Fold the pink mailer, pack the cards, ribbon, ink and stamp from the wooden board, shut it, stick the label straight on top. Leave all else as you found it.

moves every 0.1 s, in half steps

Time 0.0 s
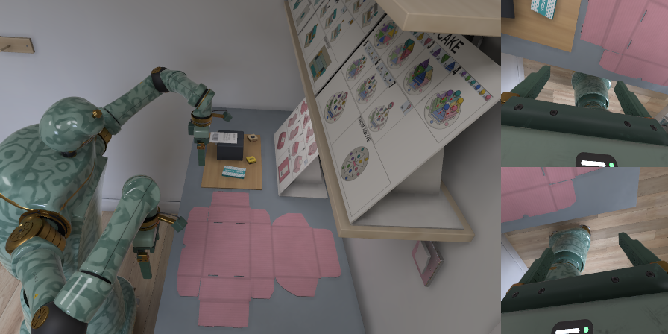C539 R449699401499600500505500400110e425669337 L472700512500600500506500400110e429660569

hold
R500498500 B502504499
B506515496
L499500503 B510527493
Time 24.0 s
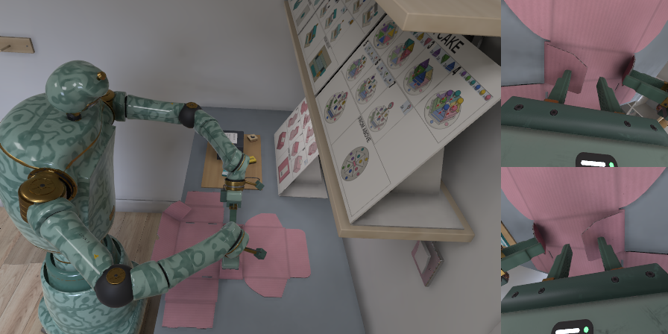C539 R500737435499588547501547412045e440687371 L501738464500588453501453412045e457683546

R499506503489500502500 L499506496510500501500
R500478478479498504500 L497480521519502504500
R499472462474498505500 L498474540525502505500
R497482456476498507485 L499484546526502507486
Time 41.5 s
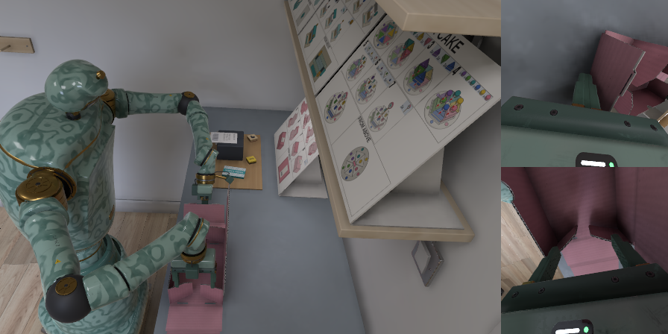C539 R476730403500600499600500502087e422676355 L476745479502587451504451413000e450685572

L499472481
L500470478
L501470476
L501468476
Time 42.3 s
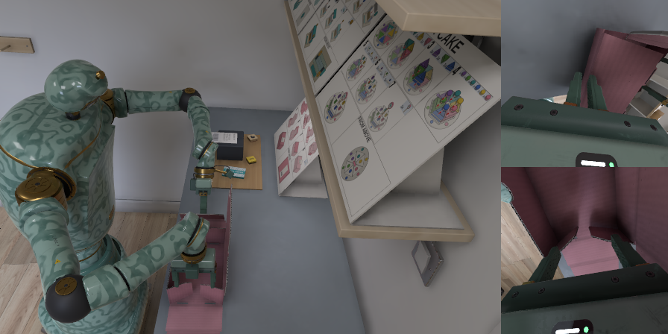C539 R476730403500600499600500502087e423676355 L476731469502585448504448415012e453678566

L502486477487500499500
L502494492
hold
hold
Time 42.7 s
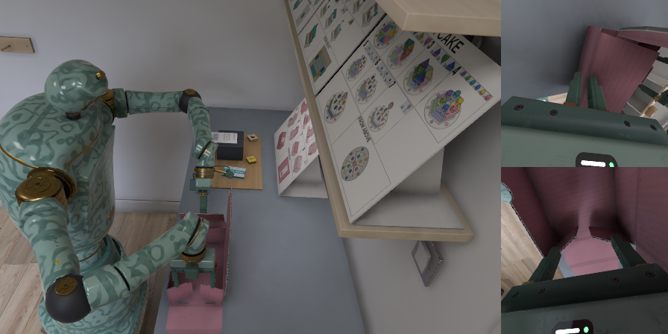C539 R476730403500600499600500502087e422676355 L477729466502582443504443418012e453679566

hold
hold
L502502492484500501531
L502502484470500498540
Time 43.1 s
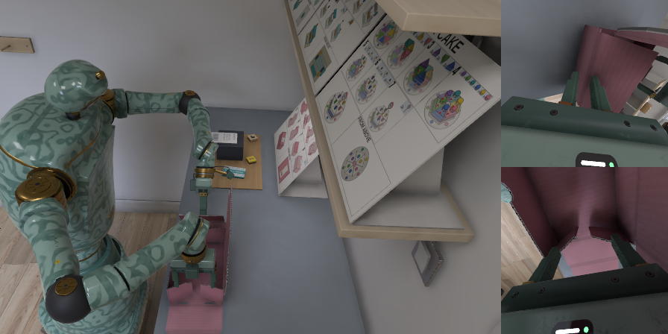C539 R476730403500600499600500502087e423676355 L477730465502577437504437423036e453681567

L502502474473500499534
L503498464480498499508
L502502460493496497500
L502506463506494494500
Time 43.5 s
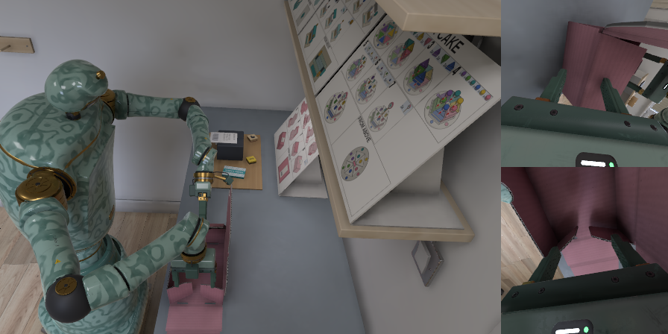C539 R476730403500600499600500502087e422676355 L477730458505570429503429430059e452688566

L503508469516492492500
L504512478521490488500
L505512482523490487500
L506514484523488487500
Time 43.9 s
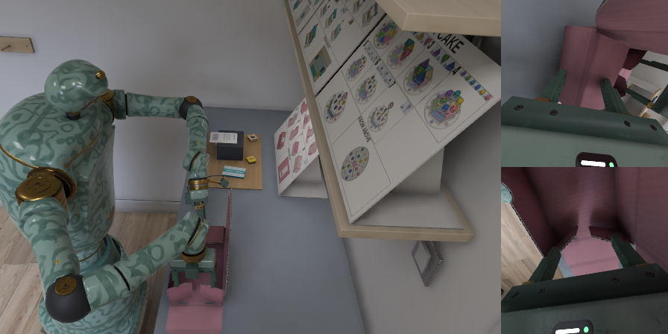C539 R476730403500600499600500502087e423676355 L478731453515578439503438421059e455682557

L507516486526488485500
L509518489531490482500
L509520489533490481500
L509520492530490480493
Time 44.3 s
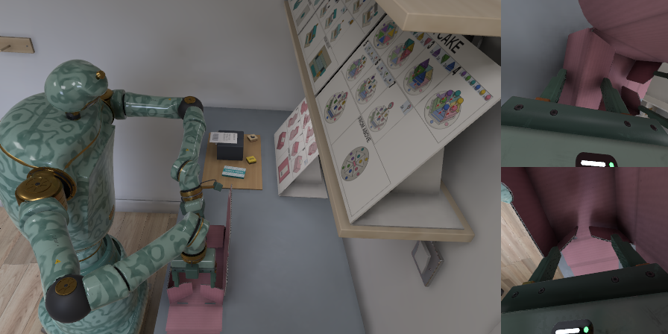C539 R476730403500600499600500502087e423676355 L480735450532586462503458409059e457674544

L508518497528492481500
L509518499525494483500
L509520499523494484500
L508520502525494483500
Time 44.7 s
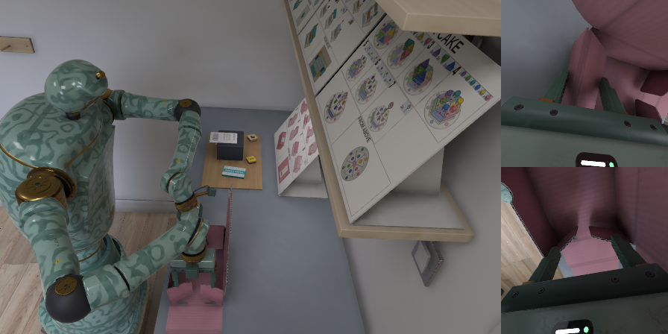C539 R476730403500600499600500502087e423676355 L481738450544587478504473404052e457670532

L507518503532496483500
L507516503542498484492
L503516512547500491500
L500516522542500498483
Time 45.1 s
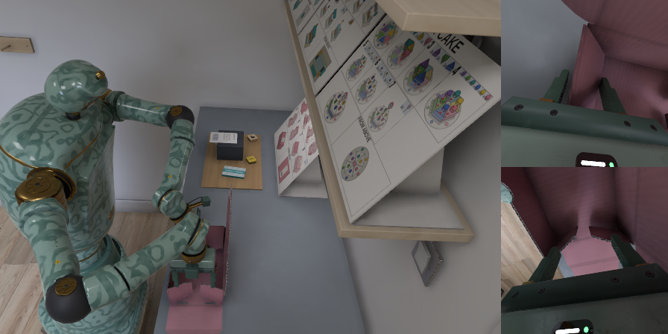C539 R476730403500600500600500502087e423676355 L482742453553584507504506400052e453668516

L500512522527500501500
L500506514510500501475
L499504510496500501500
R501502502 L503500498500500500500
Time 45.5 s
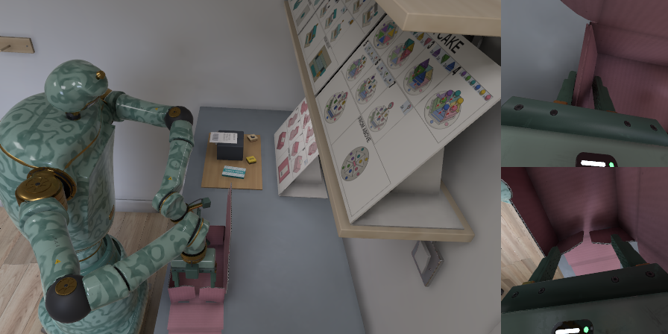C539 R476730403500600499600500502087e423676355 L482743455552585512504511401029e452668515

R501500502
hold
hold
hold
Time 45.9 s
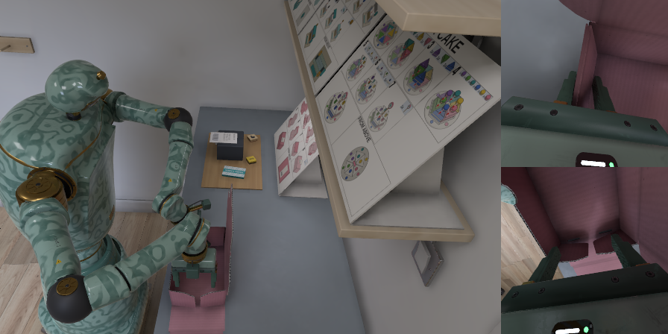C539 R476730403499600500600501502087e423676355 L482743454552584513504513401029e452668513

hold
hold
hold
L497502507
L497502509502500499496e504508509
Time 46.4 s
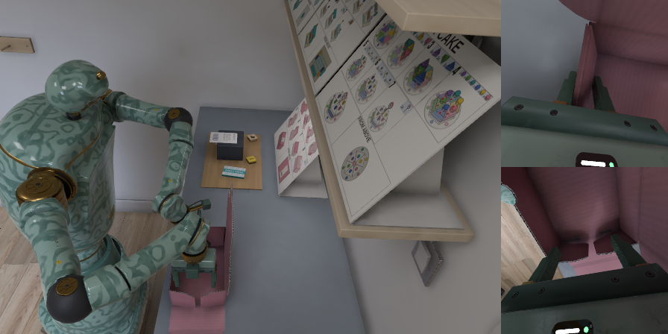C539 R476730403499600500600501502087e423676355 L482743454552584513504513401028e452668513

L498502508496500498500e507514514
L499502506492498498493e507506517
L499500503487498499500
L499500503486500500490
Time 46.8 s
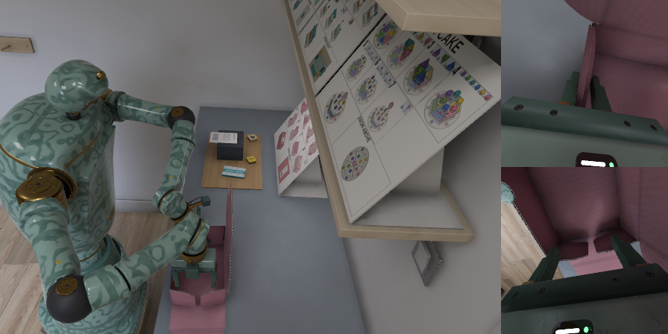C539 R476730403499600500600501502087e423675355 L482743455553585508505506400021e454669518

L498498501487500499500
L498496501492500498500
hold
L499498498
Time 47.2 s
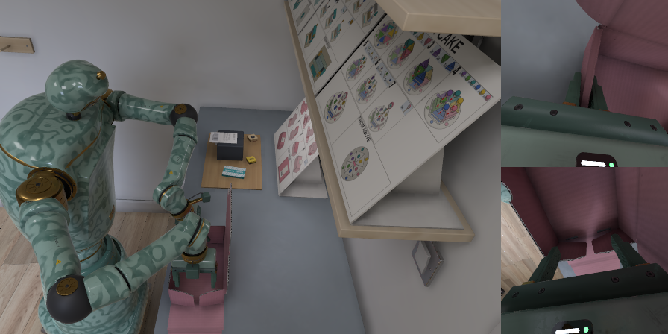C539 R476730403499600500600501502087e423676355 L482742455553585501505498400013e455669522

L499500498500500500493
L498500501500500500493
L498498501500500500495
hold
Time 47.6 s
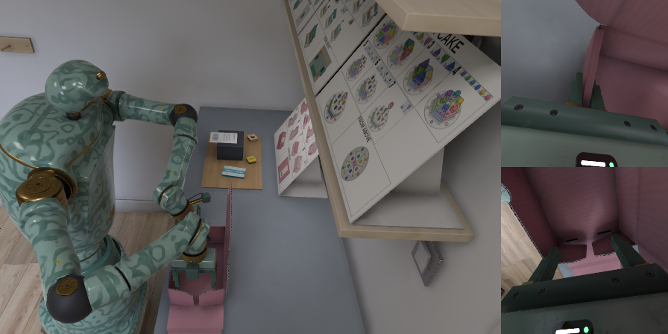C539 R476730403499600500600501502087e423675355 L482743455553585501505499400008e455669522

hold
hold
hold
hold
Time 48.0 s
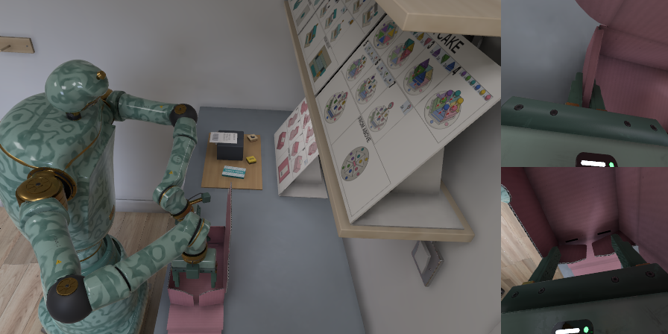C539 R476730403499600500600501502087e423675355 L482742455553585502505499400008e455669521

L497498502
hold
hold
hold
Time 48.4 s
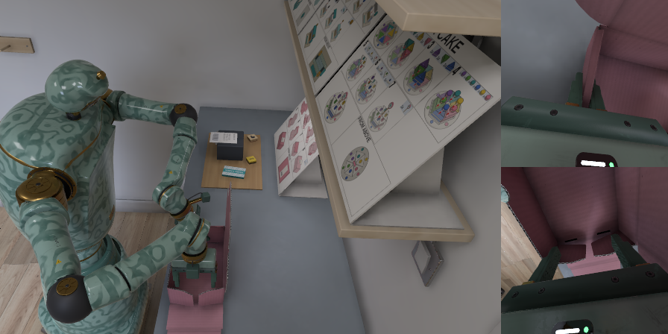C539 R476730403499600500600501502087e423676355 L482742456553585502505499400008e455669522

L498506501502500499508
L499512503503500501500
L498514501503500501500
L499520503503500501500
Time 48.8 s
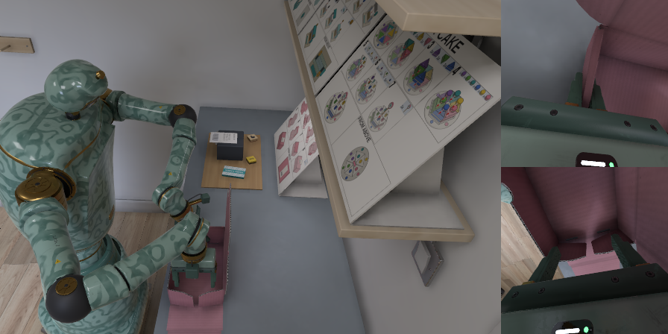C539 R476730403500600500600500502087e423675355 L482743456554584503505501400009e454669521

L498524501504500502508
L498526501506500501500
L499526503
L501528502508500497500
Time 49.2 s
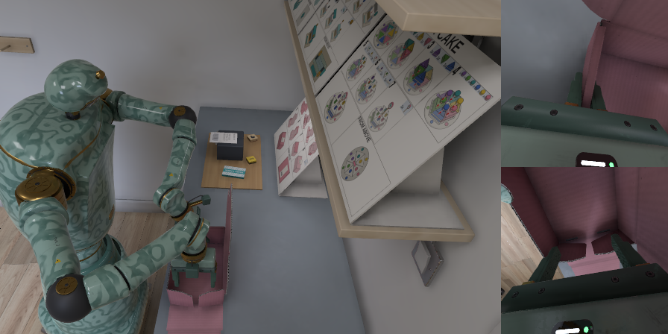C539 R476730403500600500600500502087e423676355 L481744456552585504505501400009e454670520

L501528502509500496500
L501528502509500496508
hold
L502526503508498494514
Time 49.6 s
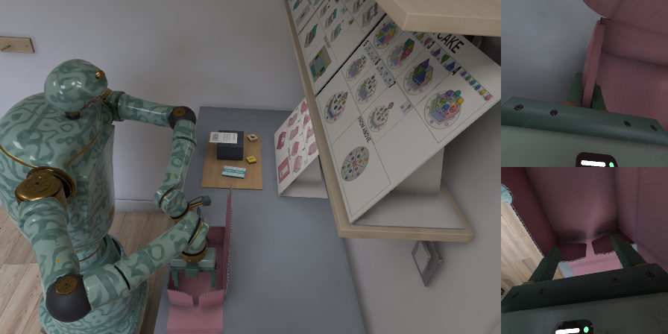C539 R476730403500600500600500502087e423676355 L481745456551586505503503400010e454671520

L501526502508498494503
L503524501507498493497
L503524498509498492497
L503524498509498492500
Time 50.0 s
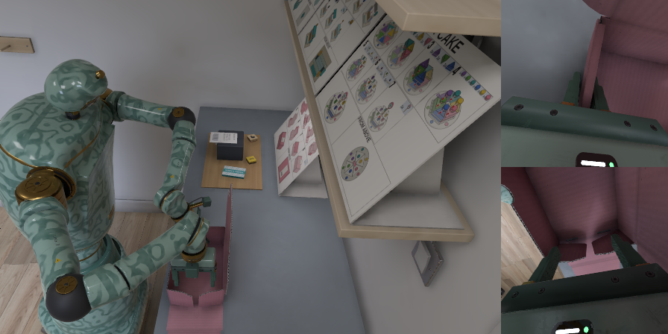C539 R476730404500600500600500502087e423676355 L481745456550586507503506400016e454671519

L503524498507498493497
hold
hold
R502482499 L504510499496496491500
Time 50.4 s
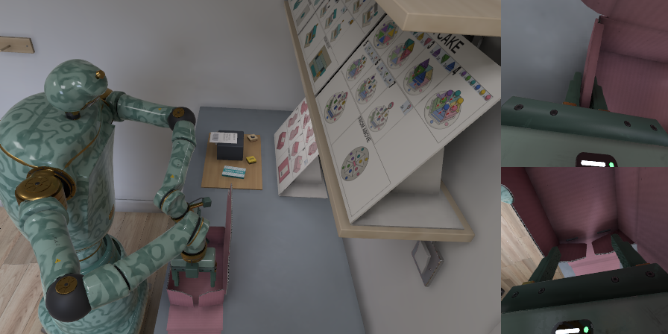C539 R476729403499600500600501502087e423676355 L481745456550587507502506400013e454671519

R503462498 L504498499487496492500
R502454499 L504496502492496491500
R501456502500504500460 L502498503497498492487
R515476504500524500460
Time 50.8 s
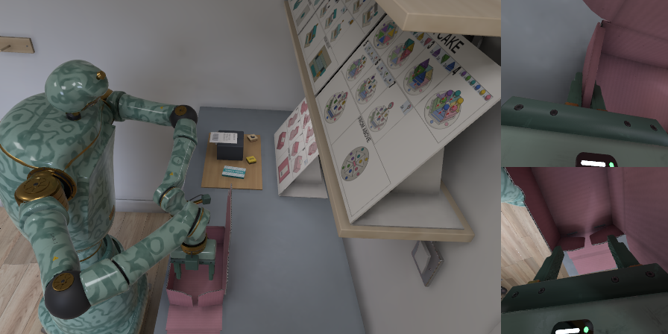C539 R477720403500600500600500498060e423672355 L481744456552585502504500400009e455670521

R530498509500546500460 L502502503
R535506513500558500460 L506502513
R535506513499560498464 L511502527
R537506512499558498500 L517502544
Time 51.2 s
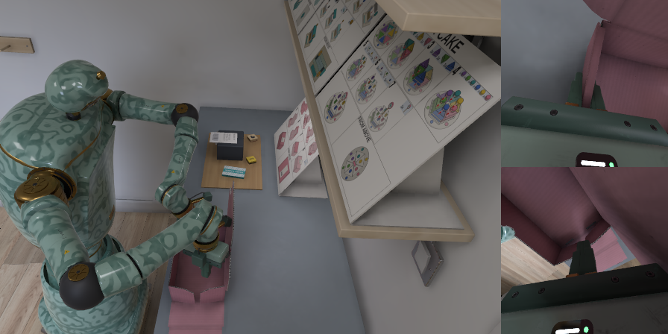C539 R485721406500600500590500456000e429670359 L483744459552585502504500400009e455670524

R537506512499558498500 L524502561
R536508510501558497500 L532504577
R533512509502558499500 L534502588501502497500
R531518506500558500500 L537502595
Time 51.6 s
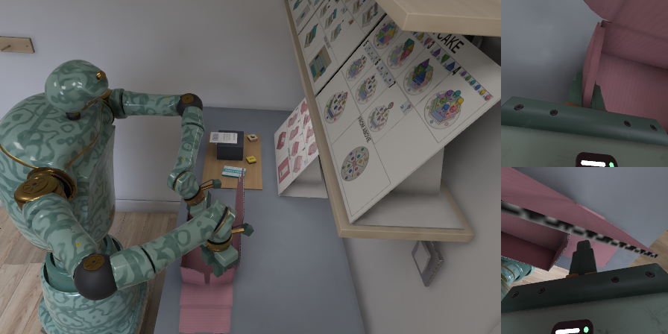C539 R492723408500600500566500425000e434669364 L488744474552586502503500400009e457669539

R526524499499558498500 L539502599
R516530492499556498500 L539502594501502497500e492496585
R507534488501556497500 L537502591e487496581
R501536487501558497500 L533502582e486500572
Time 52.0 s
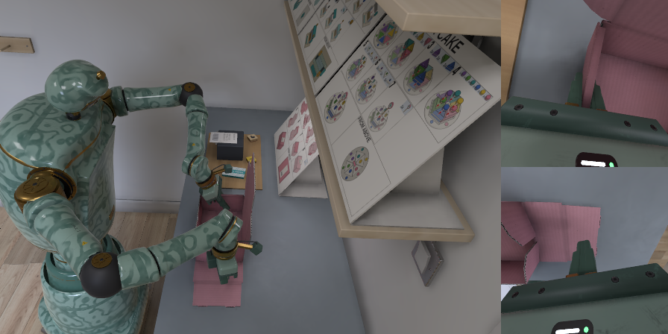C539 R496731406500600500522499402000e436670366 L497744496552586501502500400009e455668558

R500532486500554500500 L528502570e485504560
R499518491500534500500 L520502552e487504545
R499506496 L513502534499502496500e490502528
L508502519e494502516
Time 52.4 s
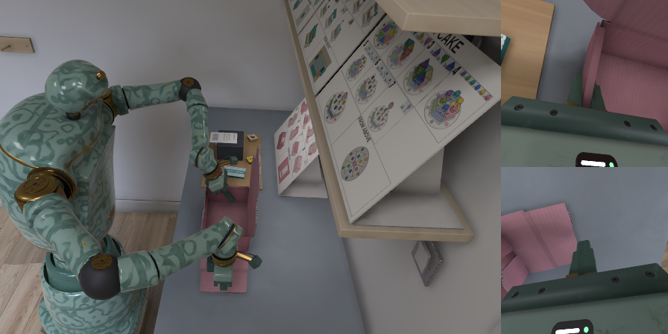C539 R496734404500600499501499400000e436671366 L500744505552585501502500400009e453668568

hold
L502504503501500497500
hold
R497504502 L501502502
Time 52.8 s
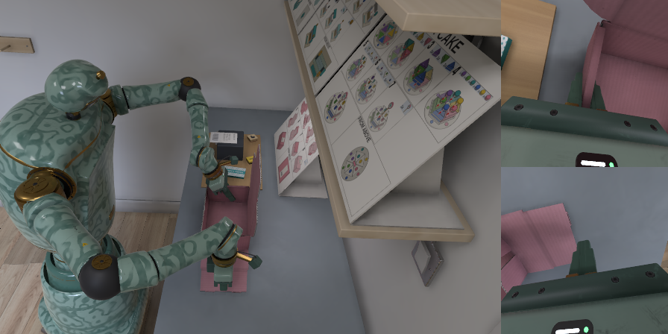C539 R496735404500600499501499400000e436671366 L500744506552586501502500400009e452668569

R496540508
R493572512500502500500
R497560509
R498532504
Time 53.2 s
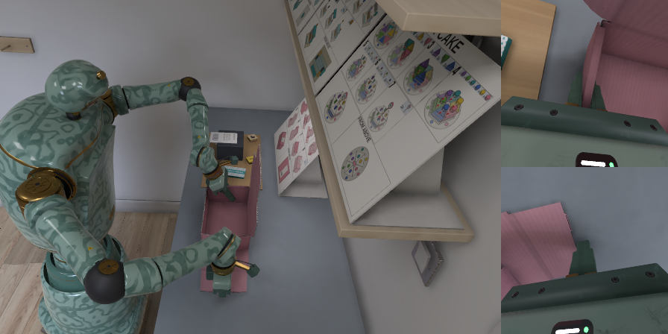C539 R495746406500600499500499400000e437677367 L500744506552586501502500400009e452668569

R498520501
R500518500
R500510500
hold
hold
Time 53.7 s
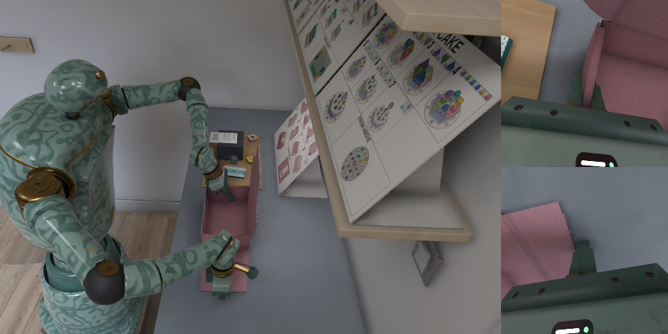C539 R495748406500600500500500400000e437678367 L500744506552585501502500400009e452668569

R501504504
R501500509
R502500513
R501500516
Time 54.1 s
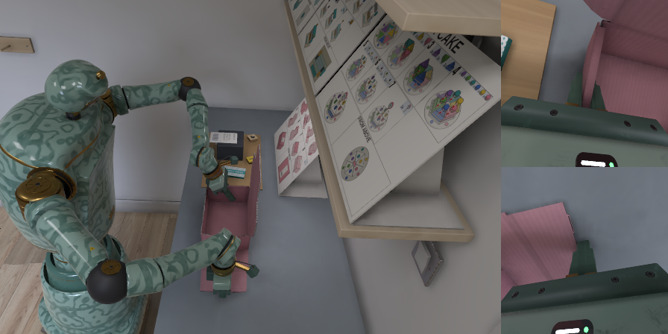C539 R495748407500600499500499400000e437678368 L500744506552586501502500400009e452668569

hold
hold
hold
R499492506
R500484507
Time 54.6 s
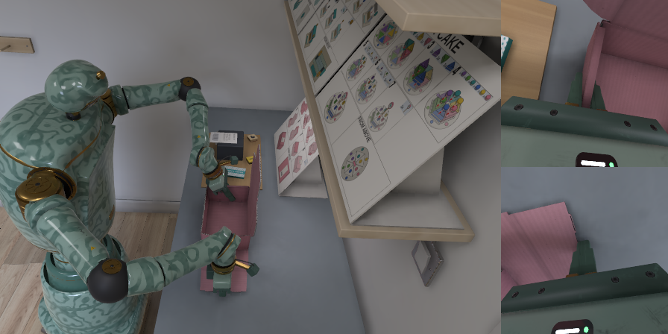C539 R495747408500600499500499400000e438678368 L500744506552586501502501400009e452668569

R500476507504500499500
R499470510512500499500
R499466513517500501500
R499464517522500500500
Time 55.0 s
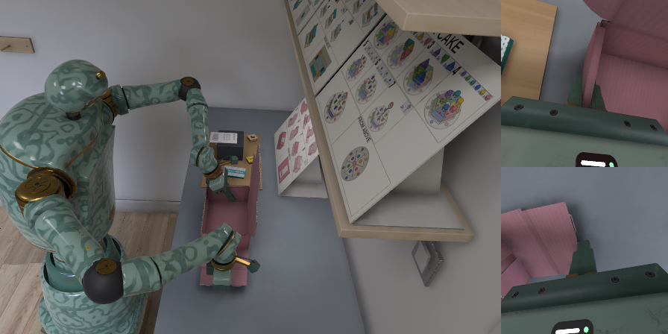C539 R495742409500600505500505400000e436676366 L500744507552585502502501400009e452668569

R501462526528500498500
R499462534533500499500
R500464543533500499500
R500470550533500499500
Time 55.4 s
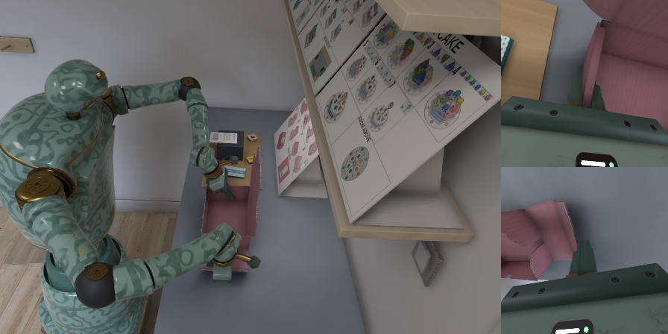C539 R495733417500596530501530404000e434676364 L500744507552586502502501400009e452668569

R499478556532500501500e499504498
R500484558529502500500
R501492559523502499500
R499498549517500501500
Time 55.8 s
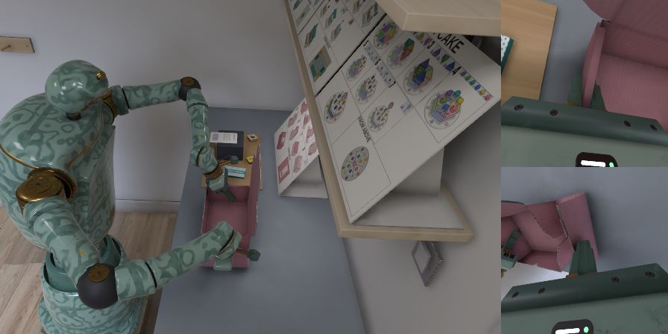C539 R495730429500588547500547412000e434677364 L500744507552585501502501400009e452668569

R500494493
R500488435
R499504412502500499500
R497530416
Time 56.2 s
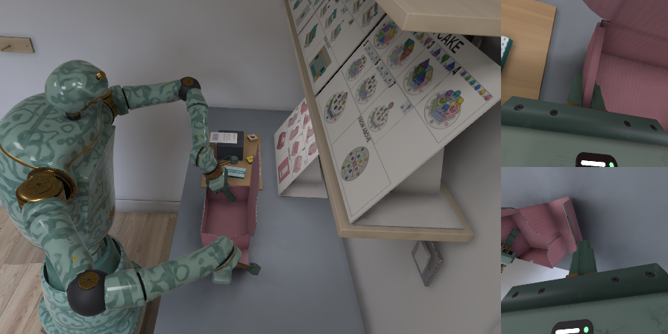C539 R495730419500587549500549413000e430678361 L500744506552585501501500400009e452668569

R497550435
R498554458
R499534477
R499510491
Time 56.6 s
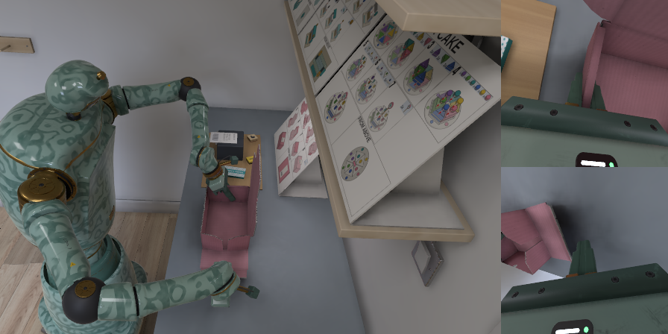C539 R495740408500587550500550413000e427682359 L500744506552585501501500400009e452668569

hold
hold
R500524522
R500544543
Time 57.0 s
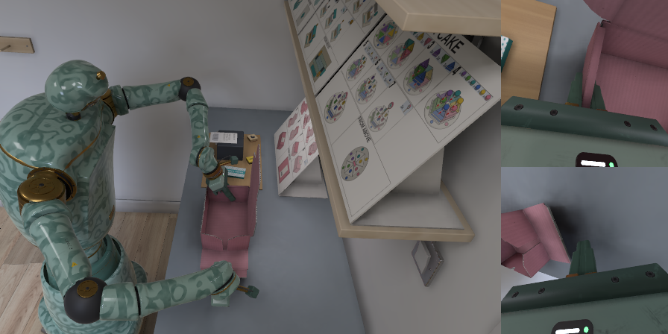C539 R495744411500587549500549413000e428683359 L500744506552585501501500400009e452668569

R500532558e519510518
R499510563e521500517
R501500562
R501498555
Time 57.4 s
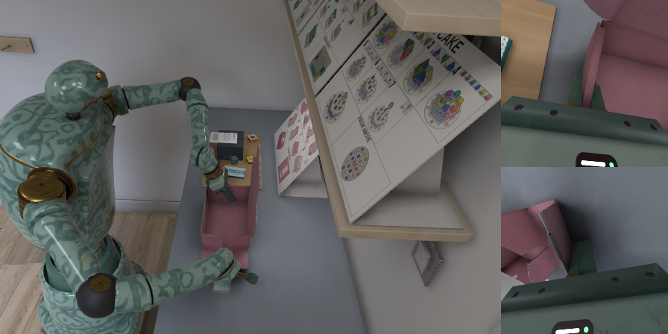C539 R495746425500587549500549413000e432685363 L500744506552585501501500400009e452668569

R500486536
R499476517
R499470513
R499470517
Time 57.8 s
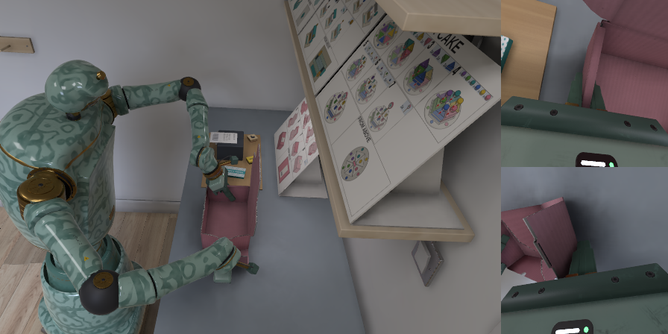C539 R495742428500587549500549413000e434683365 L500744506552585501501501400009e452668569

R499468520
R498468523
R498464530
R501458538504500499514
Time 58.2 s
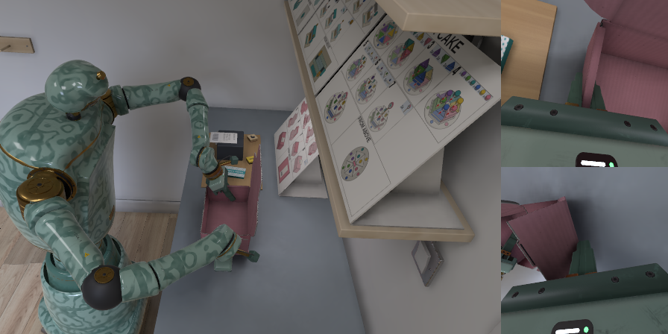C539 R495734433500587549500549413000e435680365 L500744507552586501502501400009e452668569

R501462540512500499512
R498472537520500501531
R499486527529500500500
R501496519533500499525
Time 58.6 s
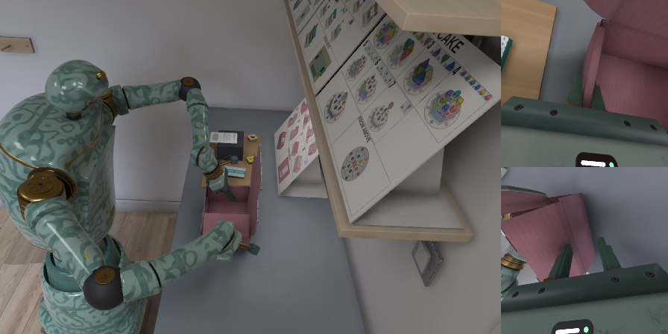C539 R495729440500580560500560420043e436681366 L500744507552585501502500400009e452668569

R499500524529500500500
R499498534521500498504
R499500539507502496500
R501504538494506494500e511490509
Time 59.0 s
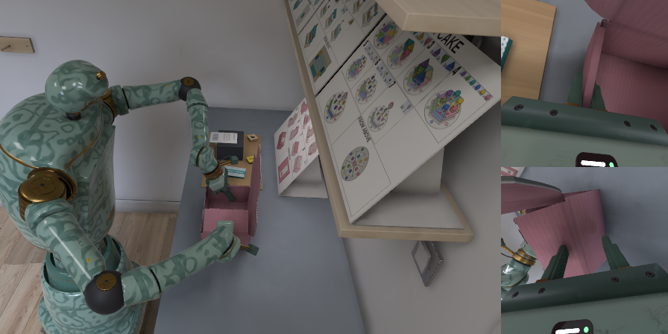C539 R495729447502571571500571429058e435686366 L500744506552585501501500400009e452668569

R503506529484510491500
R503508522479510487500
R505510518478510486500
R507510517478512486500
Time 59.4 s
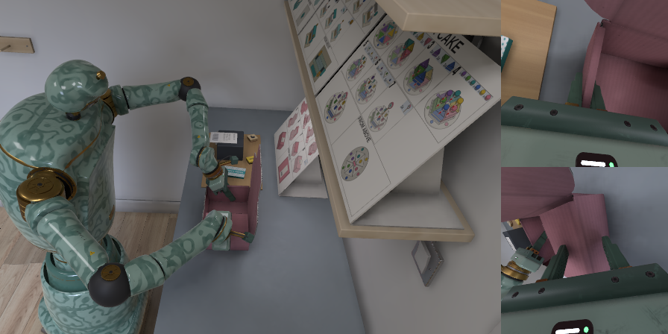C539 R496731452514579559500560420058e438682368 L500744506552585501502500400009e452668569

R507512514474512483500
R505516511471510481500
R504518509469510479500
R506518508469510479493
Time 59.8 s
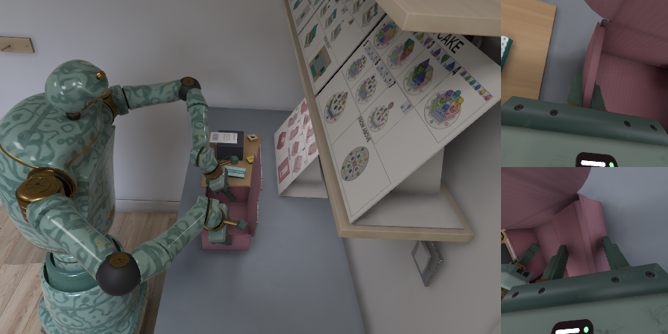C539 R497735455530587540501541409058e441677372 L500744506552586501502500400009e452668569

R508516504472510480500
R507514503476508482500
R508518502479506483500
R508520502477504484500
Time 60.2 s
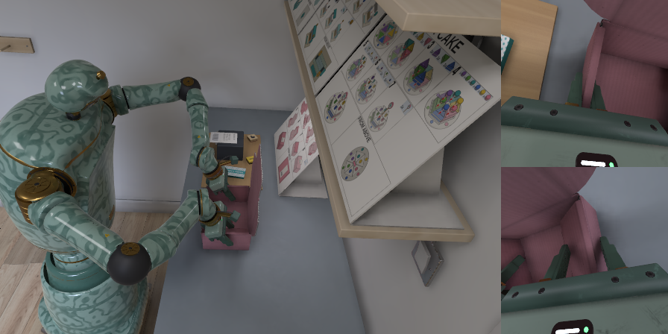C539 R499738455544587521500524403052e446676378 L500744507552585502502501400009e452668569

R507518500467502483500
R506514498460502483492e533484557
R504514488456502488500
R499516481459500496490
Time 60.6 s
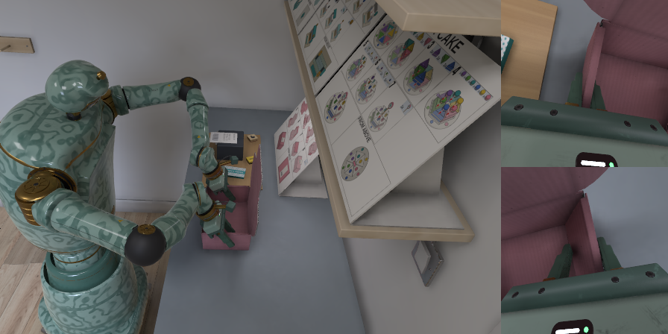C539 R500741452554584494500493400036e452673388 L500744507552585502502501400009e452668569

R500514478474500501500
R499510488491500501492
R499508488502502503500
R499506491507502503490
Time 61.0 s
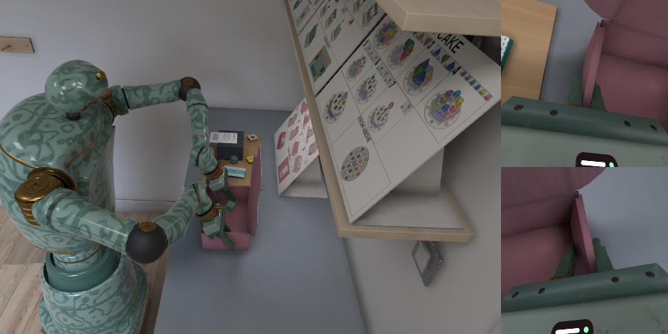C539 R500742451554584493501491400026e452673390 L500744507552585501502500400009e452668569

R500506493511502502500
R499504496511502502490
R501500497508502502500
R500500500506502501493
